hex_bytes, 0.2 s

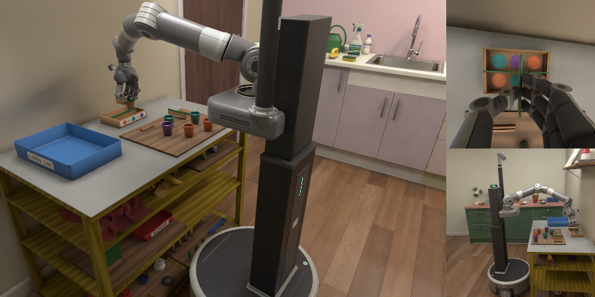R -474 516 1548, -12 97 20, 51 -12 85, 0, tips 0 -12 175, 30 9 178, 0 9 178, -30 9 178. Base. Camera 1433, 1 45 89, 100 -2 0

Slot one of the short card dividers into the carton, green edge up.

89C6DB8F5800800800FFF800800800800800800800800800800800800800800800
